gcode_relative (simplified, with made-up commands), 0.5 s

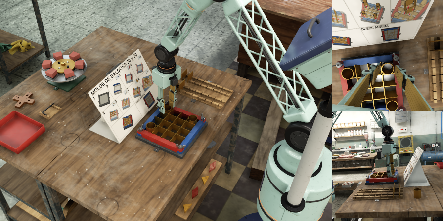R 718 -68 84, 0 -1 -100, -25 -97 0, 56. Base. Camera -54 1171 1403, 39 -62 -68, -85 -53 0

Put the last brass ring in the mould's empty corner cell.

G91 G1 X25.3 Y-42.4 Z24.5 A0.0 B0.0 C0.0 S69.8
